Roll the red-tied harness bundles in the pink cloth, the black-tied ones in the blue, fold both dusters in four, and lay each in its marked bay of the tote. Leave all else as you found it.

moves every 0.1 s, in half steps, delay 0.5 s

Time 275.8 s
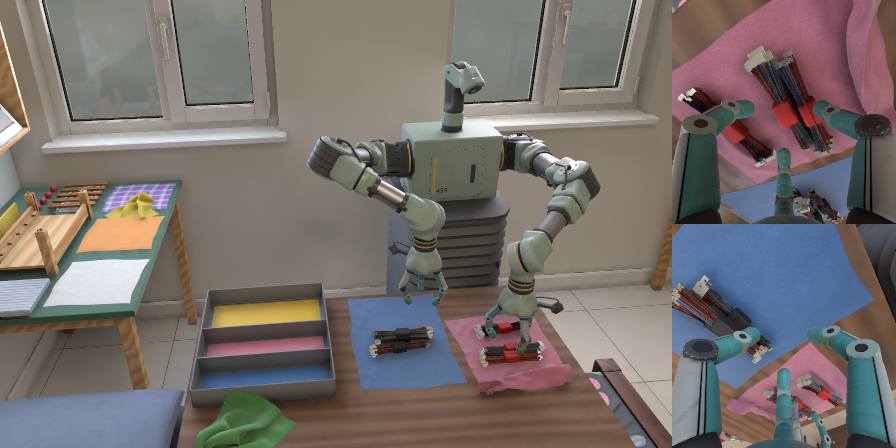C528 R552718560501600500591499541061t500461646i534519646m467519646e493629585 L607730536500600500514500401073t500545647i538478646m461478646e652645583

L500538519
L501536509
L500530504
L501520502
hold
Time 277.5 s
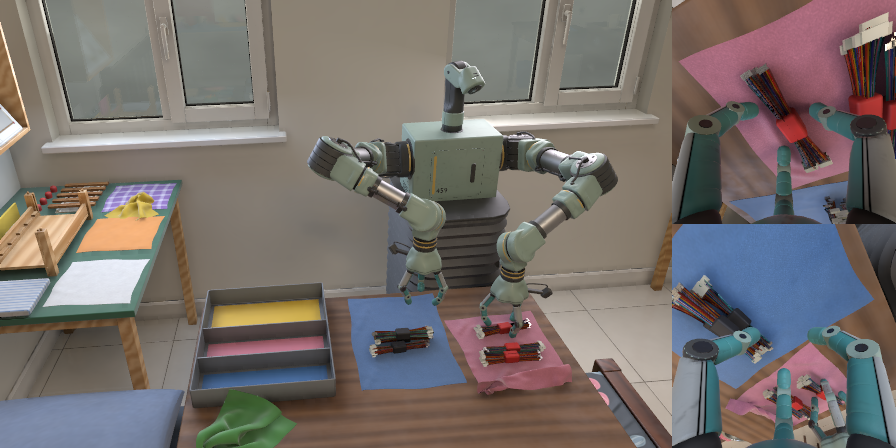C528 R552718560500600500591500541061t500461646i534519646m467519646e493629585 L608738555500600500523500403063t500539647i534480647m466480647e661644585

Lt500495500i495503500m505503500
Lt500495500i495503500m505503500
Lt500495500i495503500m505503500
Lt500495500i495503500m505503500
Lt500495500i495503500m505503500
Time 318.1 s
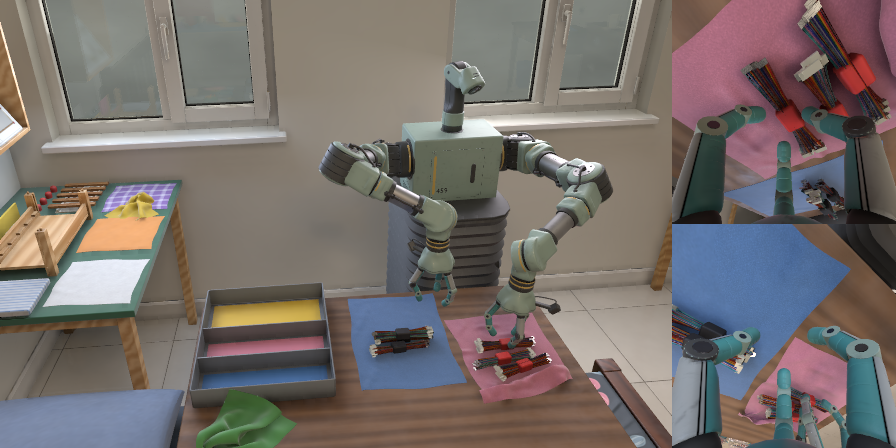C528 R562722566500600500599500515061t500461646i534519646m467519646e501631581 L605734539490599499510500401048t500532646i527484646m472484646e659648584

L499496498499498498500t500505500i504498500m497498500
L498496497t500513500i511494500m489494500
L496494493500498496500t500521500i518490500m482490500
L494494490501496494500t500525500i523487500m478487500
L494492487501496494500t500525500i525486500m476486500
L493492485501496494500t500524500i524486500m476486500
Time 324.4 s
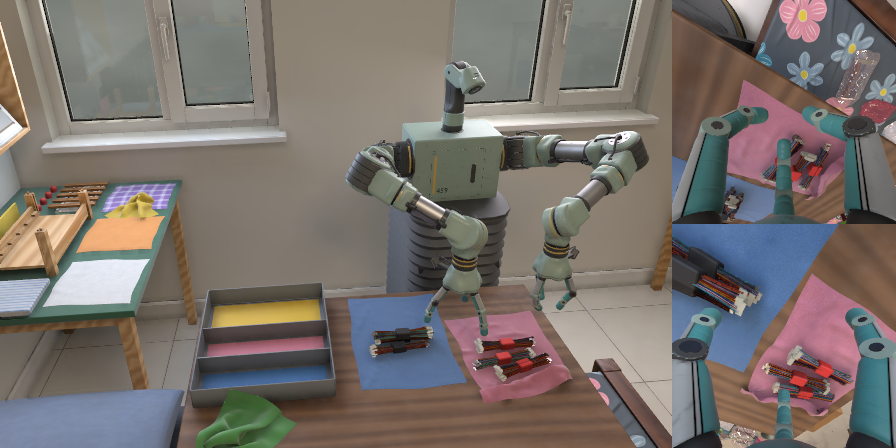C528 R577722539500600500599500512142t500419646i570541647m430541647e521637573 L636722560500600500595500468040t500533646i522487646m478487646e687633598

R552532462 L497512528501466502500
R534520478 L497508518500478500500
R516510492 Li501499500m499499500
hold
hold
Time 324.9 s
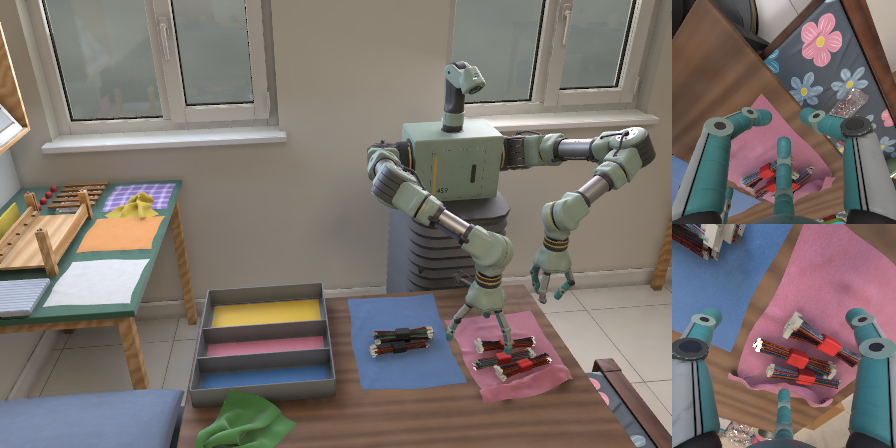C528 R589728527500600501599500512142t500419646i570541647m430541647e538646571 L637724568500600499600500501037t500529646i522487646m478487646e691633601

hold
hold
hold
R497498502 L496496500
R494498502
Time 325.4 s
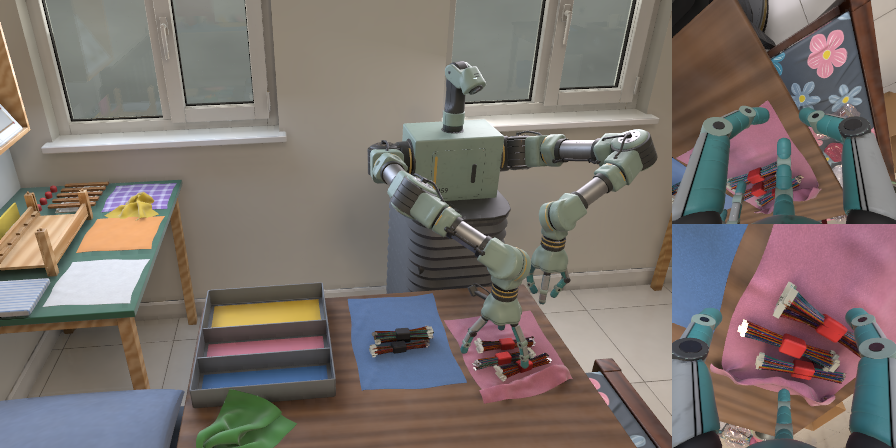C528 R594731524500600500599500512142t500419646i570541647m430541647e544650571 L637726571500600499599500510040t500528647i524486647m476486647e692634601

L494498499
L496498500
hold
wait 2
R499502506
R500508507
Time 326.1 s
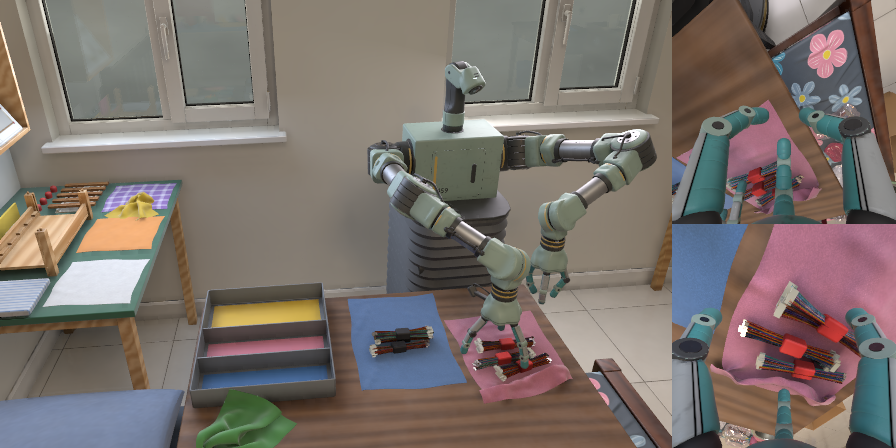C528 R594731524500600500599500512142t500419646i570541647m430541647e544650570 L637726570500600500599500510040t500528647i524486647m476486647e691634601

R499518510
R500524512
R499528510
R500526507
R498522504
R499518503
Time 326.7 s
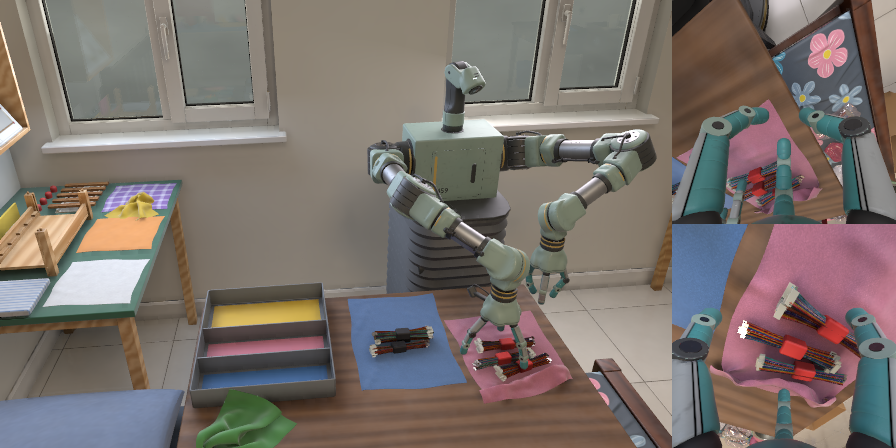C528 R594732524500600500599500512142t500419646i570541647m430541647e544651570 L637726570500600499599500510040t500528647i524486647m476486647e691634601

R498512504
R499506506
R498500511
R497498514
R497496514
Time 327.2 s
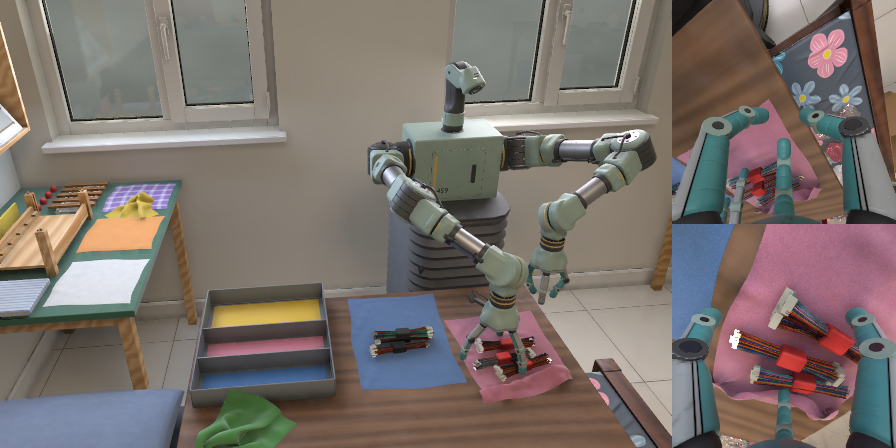C528 R594737525500600500599500512142t500419646i570541647m430541647e544654570 L637726570500600500599500510040t500528647i524486647m476486647e691634601

R496496512
R497496509
hold
hold
hold
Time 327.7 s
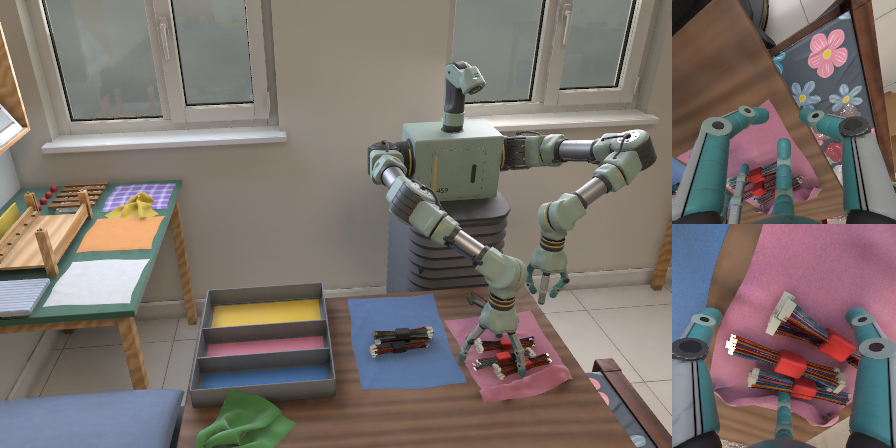C528 R594739527500600500599500512142t500419646i570541647m430541647e543654570 L637726570500600499599500510040t500528647i524486647m476486647e691634601

hold
Ri501501499m499501499
hold
Rm499500499
Rm500499500
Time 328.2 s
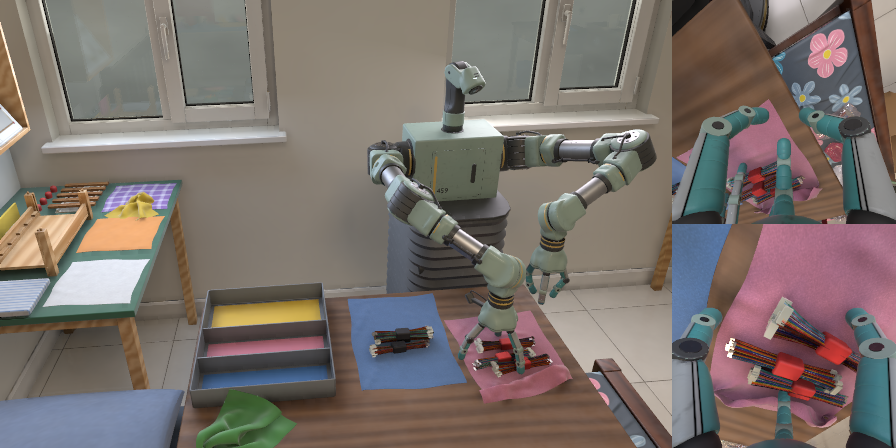C528 R594738527500600500599500512142t500419646i571541646m429541646e542654570 L637726570500600499599500510040t500528647i524486647m476486647e691634601

Ri500499500m501499500
Ri499499500
Rm502499500
hold
Ri499499500m502499500
Ri498499500m502499501
Rm503499501
Ri498499500m503499501
Ri498499501m503499501
Ri497499501m503499501
Rm503499501
Ri497499500m504498501
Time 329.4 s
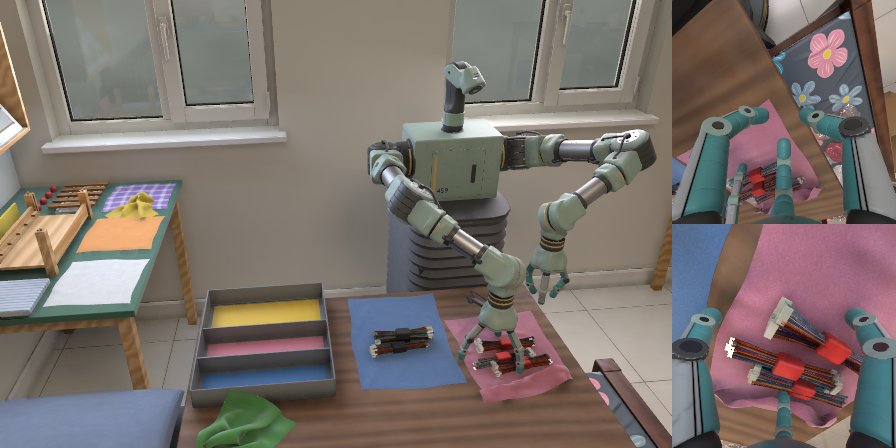C528 R594738527500600500599500512142t500419646i569539646m432539646e542654570 L637726570500600500599500510040t500528647i524486647m476486647e691634601

Ri498499500
Ri498498500
Ri498498500
Ri497498500m501499499
Rm500499499
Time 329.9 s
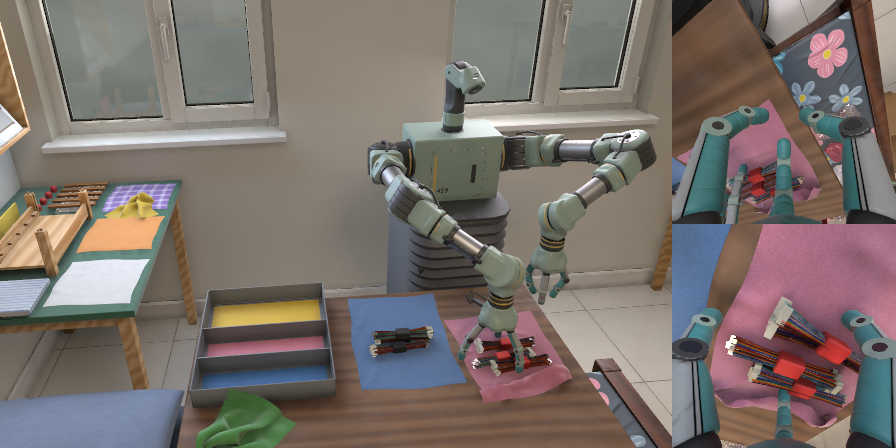C528 R594738527500600500599500512139t500419647i565538647m434538647e542654570 L637726570500600499599500510040t500528647i524486647m476486647e691634601

Ri497499500
Ri497499500m502498500
Ri497498500m504498500
hold
Ri498498500m506498501
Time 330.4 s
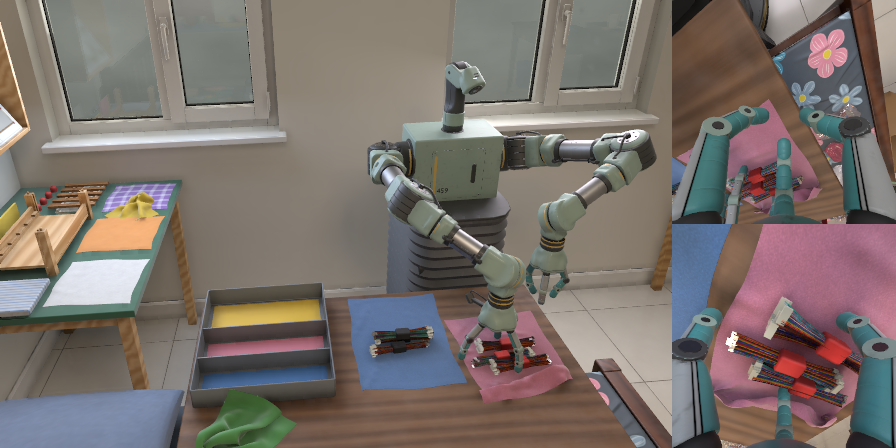C528 R594738527500600500599500512133t500419647i561535647m437536647e542654570 L637726570500600499599500510040t500528647i524486647m476486647e691634601

Ri497498500m507497501
Ri497498500m508497501
Ri497498500m508496501
Rm506497501
Rm504497500
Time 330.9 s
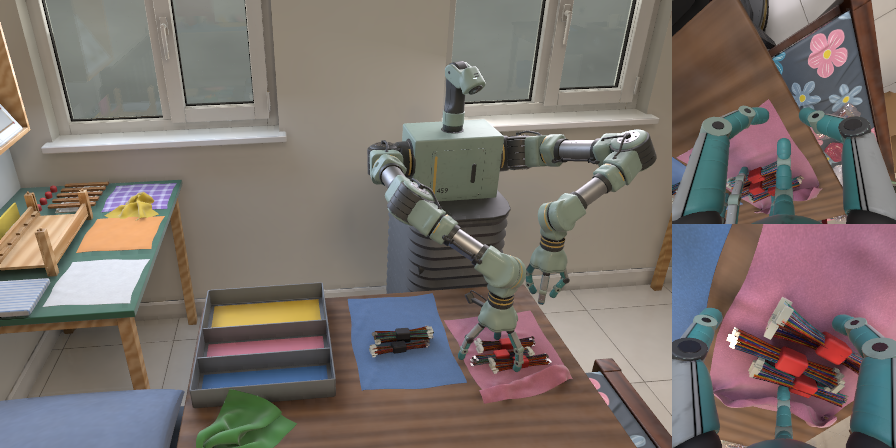C528 R594738527500600500599500512127t500419647i557533647m441534647e542654570 L637726570500600500599500510040t500528647i524486647m476486647e691634601

Ri499500500m501498499
Rm498500498
Rm497501498
Rm497502499
Rm499501500
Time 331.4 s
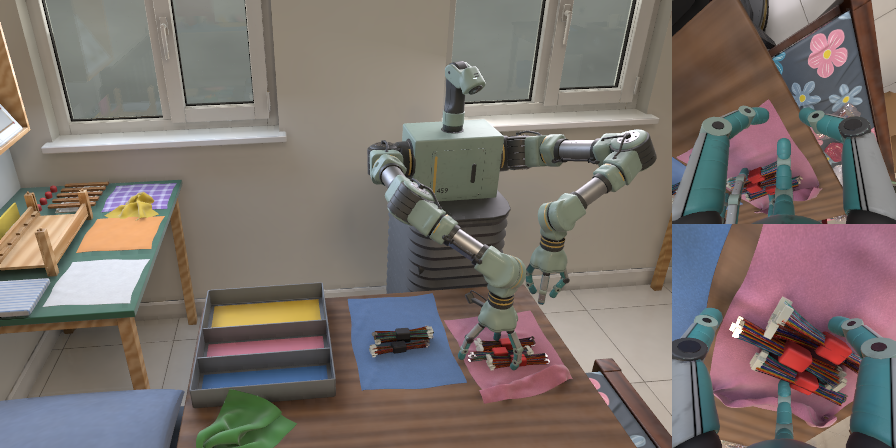C528 R594738527500600500599500512119t500419647i554531647m449530648e542654570 L637726570500600500599500510040t500528647i524486647m476486647e691634601

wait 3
Rt500510504
hold
Rt500508503
hold
hold
Rt500501500
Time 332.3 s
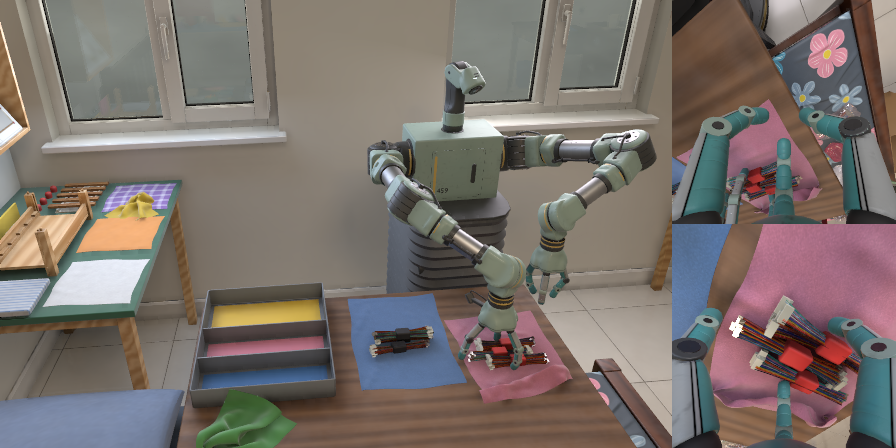C528 R594738527500600500599500512119t500421647i554531647m446531646e542654570 L637726570500600499599500510040t500528647i524486647m476486647e691634601

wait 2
Rt500501500
Rt500501500
Rt500501500
Rt500502500
hold
R499496503t500502500
R499490503t500502500
R498484504t500502500
R497474502t500502500
R495468503t500502500
R494464502t500502500
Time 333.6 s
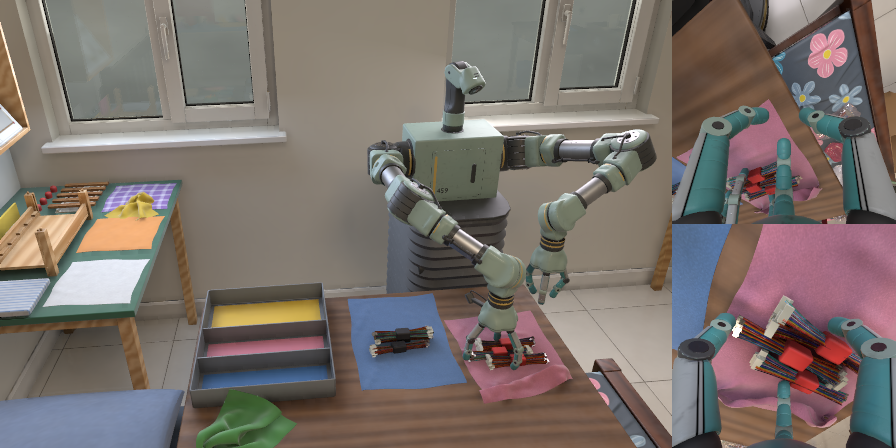C528 R594738527500600500599500512111t500432650i554531647m446531646e542654570 L637726570500600499599500510040t500528647i524486647m476486647e691634601

R490462506t500502500
R480460513t500502500
R463460531t500502500
R441458557t500502500e427444509
R434466583t500502500
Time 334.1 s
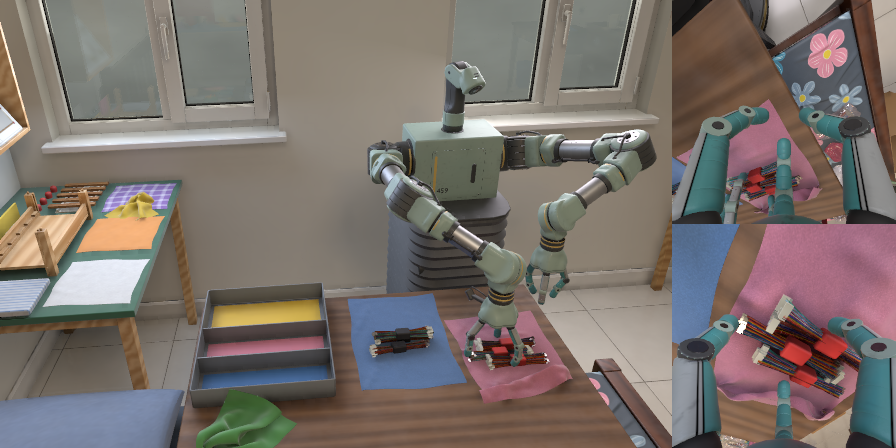C528 R593734527500600500599500512109t500435650i554531647m446531646e542651570 L637726570500600500599500510040t500528647i524486647m476486647e691634601

R443476600t500502500
R462492607t500502500
R476506611t500502500
R484514605t500502500
R488518593
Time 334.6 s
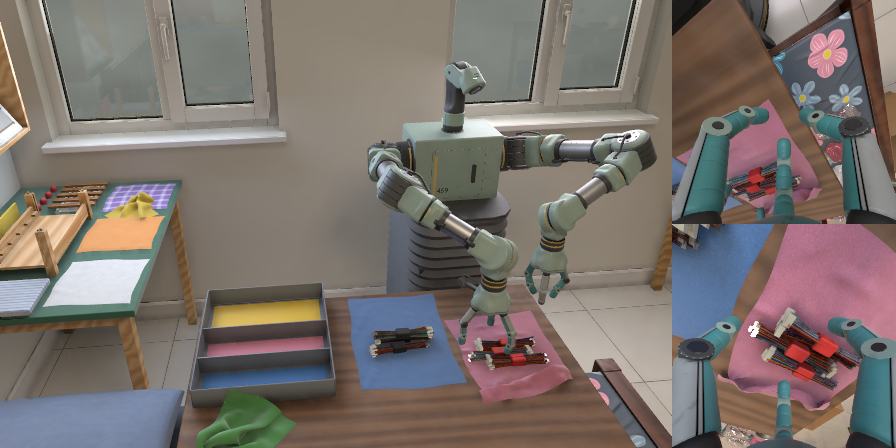C528 R586727534500600500599500512107t500438650i554531647m446531646e531642571 L637726570500600500599500510040t500528647i524486647m476486647e691634601

R492516569t500502500
R494510542
Rt500502500
Rt500502499
hold
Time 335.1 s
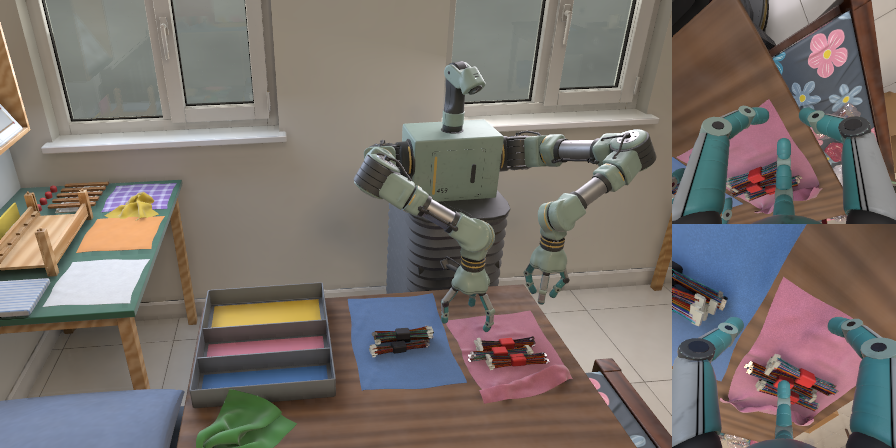C528 R580728555500600499599500512106t500441650i554531647m446531646e521637574 L637726570500600500599500510040t500528647i524486647m476486647e691634601

Rt500502499
Rt500497498i495497500m507496500
Rt500504499i493496500
Ri496498502m503499502
Rt500507500i497498502m503499502
Rt500505500i497498502m503498502
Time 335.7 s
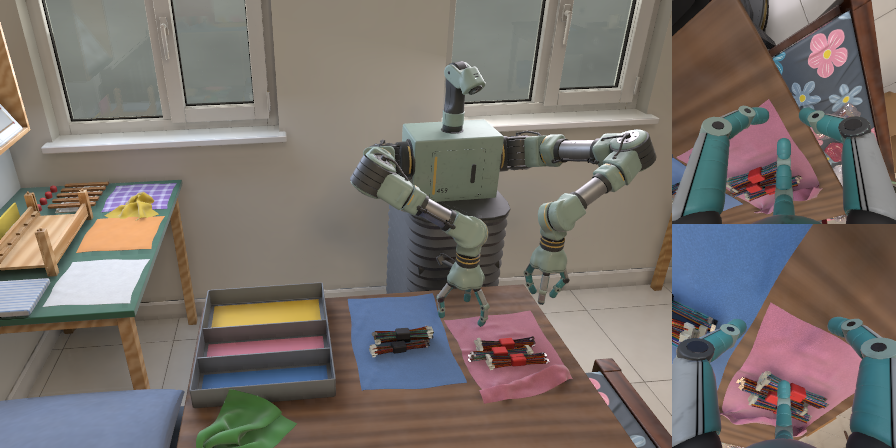C528 R580730559500600500599500512103t500445649i554531647m447531646e520637574 L637726570500600500599500510040t500528647i524486647m476486647e691634601

Rt500504499i496497501m503498501
Rt500504499i495497501m503498502
Rt500503499i495497501m503498502
Rt500503499i495497501m504498501
Ri495497500m506497500
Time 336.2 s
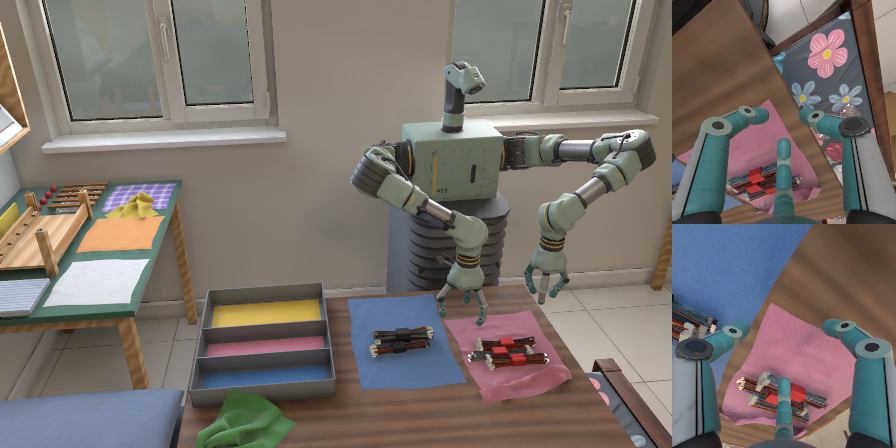C528 R580730559500600500599500512089t500451648i547527649m453527648e520637574 L637726570500600500599500510040t500528647i524486647m476486647e691634601

Ri495497500m506496500
Ri495497501m505497501
Ri495498501m505497501
Ri495497500m505497500
Ri494497500m506497500
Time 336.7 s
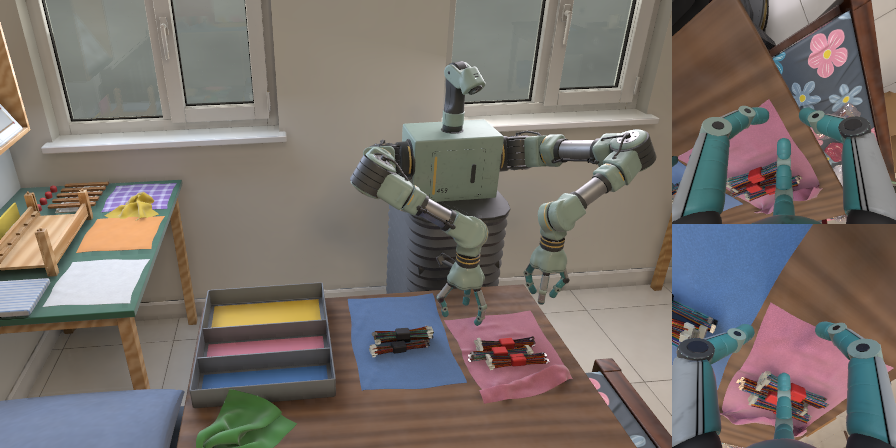C528 R580730559500600500599500512078t500455647i541523650m458525650e520637574 L637726570500600499599500510040t500528647i524486647m476486647e691634601

Ri494497500m506497500 Lt500507500i497502501m503502501
Ri495497500m505497500
Ri495497500m505497500 Lt500507500
Ri495497500m505497500 Lt500508500i497502501m503502501
Ri495497499m505497499 Lt500508500i497502501m503502501
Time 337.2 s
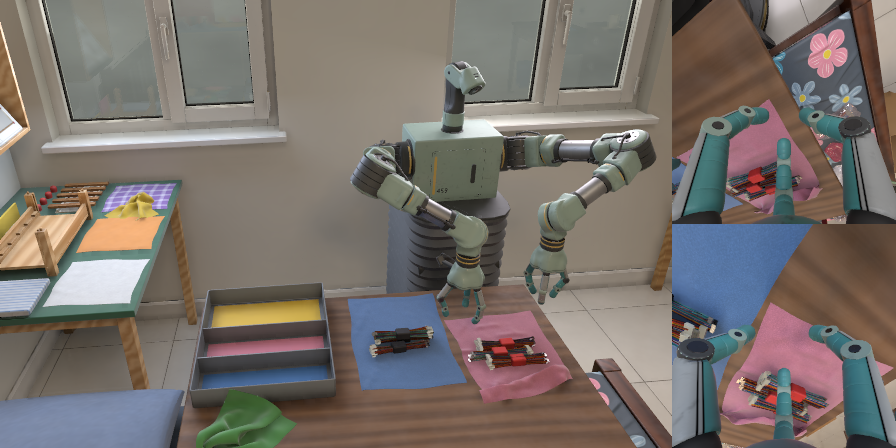C528 R580730559500600500599500512066t500455647i534520650m465520650e520637574 L637726570500600500599500510040t500528647i524486647m476486647e691634601

Ri494497499m506497499 Lt500508500i497502501m503502501
Ri494497499m505497499 Li496502500m504502500
Ri495497499m505497499 Li496502500m504502500
Ri495497499m505497499 Li495503499m505503499
Ri495497499m505497499 Li495503499m505503499
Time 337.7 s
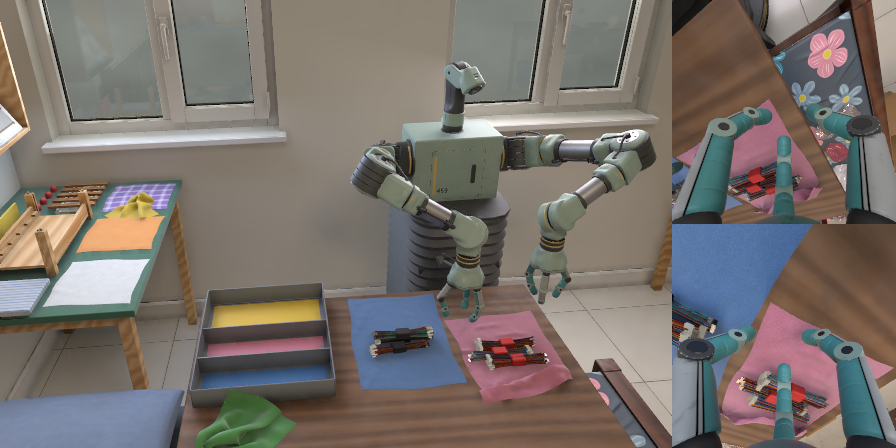C528 R580730559500600500599500512055t500455647i526515650m473516650e520637574 L637726570500600500599500510042t500540647i521488648m480488648e691634601

Ri495497499m504497499 Li495503499m505503499
Ri495497499m504497499 Li495502499m504502499
Ri495497499m504497499
Ri495497499m504498499 Li498501499m502501499
R500496500i496497499m504498499
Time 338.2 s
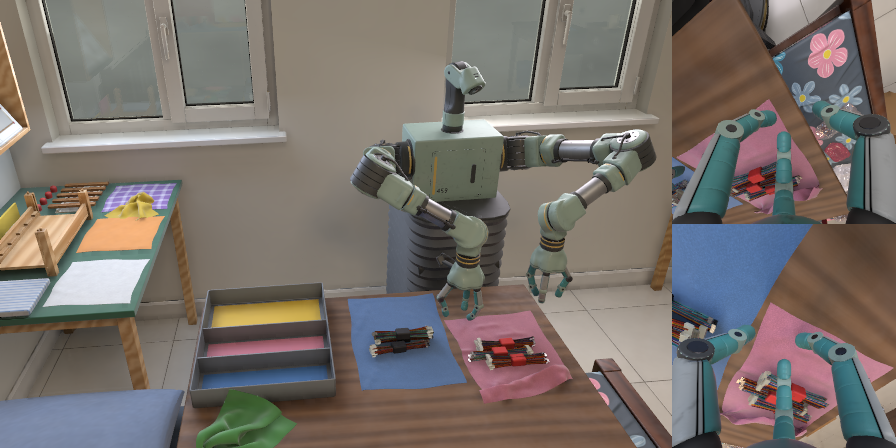C528 R580730559500600500599500512042t500455647i518511649m481511649e520637574 L637726570500600500599500510035t500544647i514492648m486492648e691634601

R499492487500500493500m504498499
R498486468502500485500m504498499
R497482440504500473500
R497480414505500463500m502499500
R499484394505500456500
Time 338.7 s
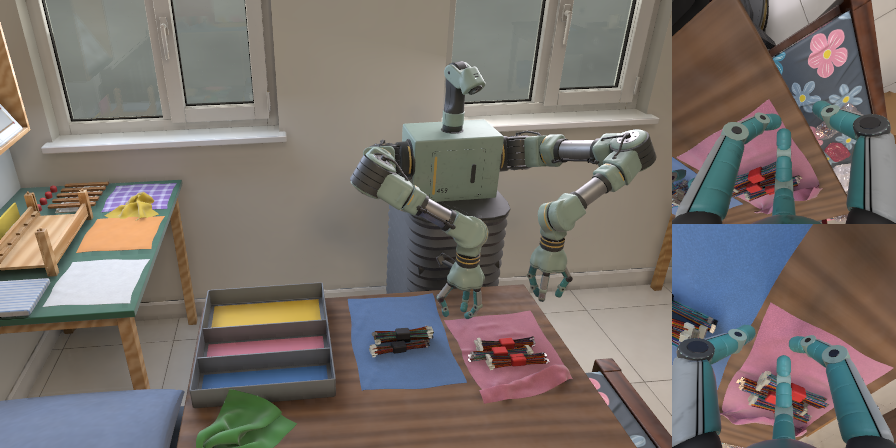C528 R580730559500600500599500512034t500455647i512507647m486508647e520637574 L637726570500600499599500510029t500544647i510494647m490494647e691634601

R501492383504500455500
R503506379504500457500
R508518383502500463500
R509528411501500471500
R507534448
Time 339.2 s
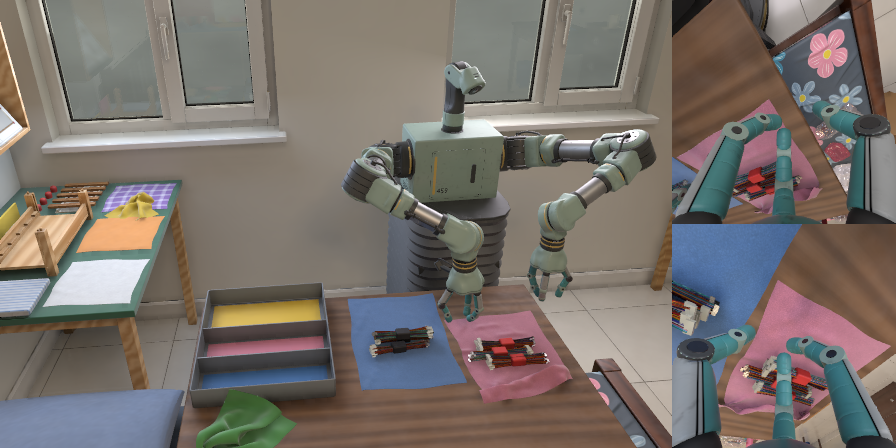C528 R581727545520598503597480512030t500455647i510506647m490506647e512642574 L637726570500600499599500510029t500544647i510494646m490494647e691634601

R507530481499500491500
R505524497
R507514503
R507508503
R509500503
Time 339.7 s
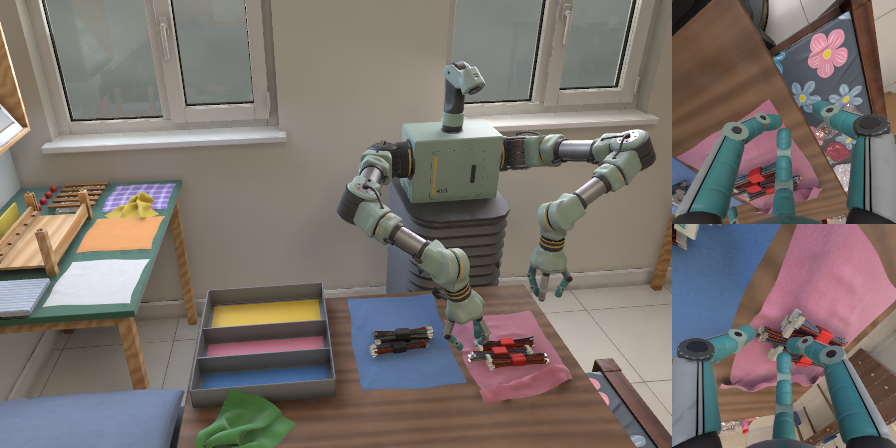C528 R583730527539592506591460512029t500455647i510506647m490506647e511657572 L637726570500600500599500510029t500544647i510494646m490494647e691634601

R511498502
R512496504
R512496504
R512498504
R515498505
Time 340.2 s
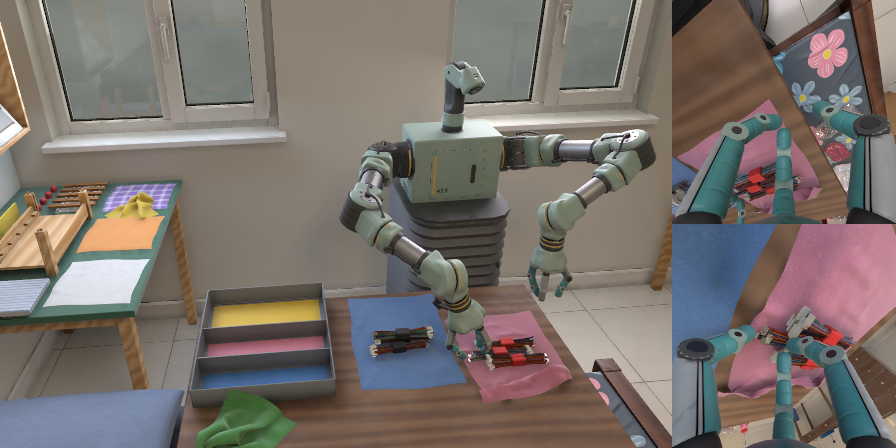C528 R584734526541591505590459512029t500455647i510506647m490506647e512660572 L637726570500600499599500510029t500544647i510494646m490494647e691634601

R515498505
R518498505
R518498505
R518496505
R518496505m499501500
